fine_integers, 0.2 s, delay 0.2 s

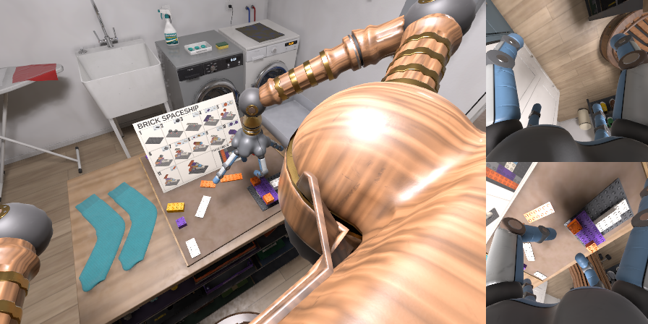R 424 -505 1010, 0 0 -100, -96 29 0, 60, tips 0 -40 171, 146 0 158, 0 39 169, -146 0 157. L 555 476 1067, 0 0 -100, 0 -100 0, 195, tips 0 110 179, 110 0 179, 0 -110 179, -110 0 179. Base. Head -50 48. Camera 87 -63 1665, 43 -50 -75, -76 -65 0
42398,-50461,101018,18748,-25169,-27,5956,0,-4036,17087,14573,-16,15775,1,3880,16897,-14619,-9,15729,55456,47590,106721,-31398,6,29,19540,0,10973,17884,10978,1,17882,-1,-10981,17880,-10982,2,17879,0,0,0,-8663,8440

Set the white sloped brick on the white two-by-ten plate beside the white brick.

50529,-50675,107185,19813,-24429,45,3156,0,-2836,16287,14509,-18,15850,-9,2255,16238,-14612,-9,15736,55442,47570,106693,-31411,5,13,19540,0,10973,17884,10978,1,17882,-1,-10981,17880,-10982,2,17879,7,-1,-5,-8653,8441
